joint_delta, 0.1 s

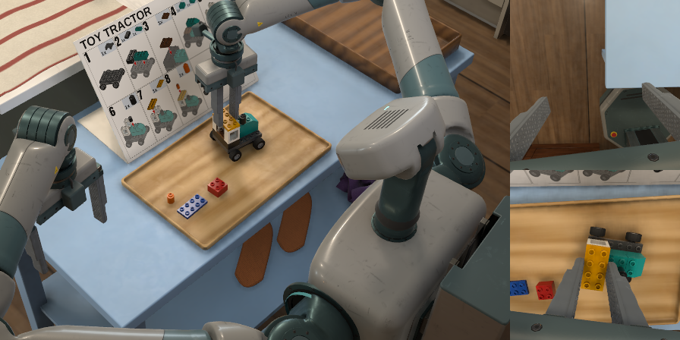R joints 116 44 -119 106 -75 76 72, 591 -265 110, 0 0 -100, -29 -96 0, 31. L joints 111 49 -87 113 -69 102 -113, 517 252 248, 0 0 -100, 0 -100 0, 128. Torso joints 579. Camera -217 749 1358, 39 -55 -74, -79 -61 3

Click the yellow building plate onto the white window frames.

R491500497499494494499471 L500499500498500500499500
